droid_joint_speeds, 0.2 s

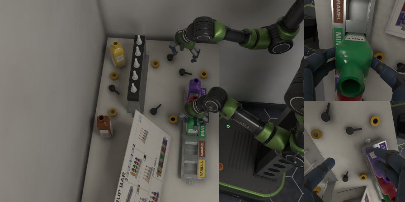R joints -22 0 116 -17 -82 -156, 480 -92 223, -4 -1 -100, -100 9 4, 68, tips 0 -43 146, 12 42 147, -12 42 147. L joints -17 -22 122 -18 -67 -150, 369 166 141, -5 0 -100, 98 19 -5, 49, tips 0 31 145, 12 -34 146, -12 -34 146. Torso joints 766. Base. Camera 366 734 1548, 13 -39 -91, -96 -28 -1

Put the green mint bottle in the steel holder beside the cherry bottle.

[0.00, 0.00, 0.00, 0.00, 0.00, 0.00, 0.46, 0.000, 0.000, 0.000, 0.000, 0.000, 0.000, 0.000, 0.000, 0.000, 0.00, 0.00, -0.04, -0.01, 0.04, 0.01, 0.73, 0.000, 0.000, 0.000, 0.000, 0.000, 0.000, 0.000, 0.000, 0.000, 0.000, 0.000, 0.000, 0.00]
